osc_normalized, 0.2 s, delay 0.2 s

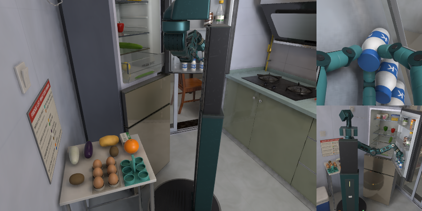R -103 -659 1168, -14 -29 -95, 76 59 -29, 27, tips 0 -20 153, 19 11 152, -20 11 153. Base. Camera 16 1031 1529, 14 -90 -42, -99 -14 -2

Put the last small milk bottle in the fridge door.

[0.002, 0.002, -0.002, 0.000, 0.000, 0.000, 0.53, 0.000, -0.022, -0.002, 0.019, 0.010, 0.001, -0.027, 0.019, 0.000, 0.000, 0.000, 0.000]
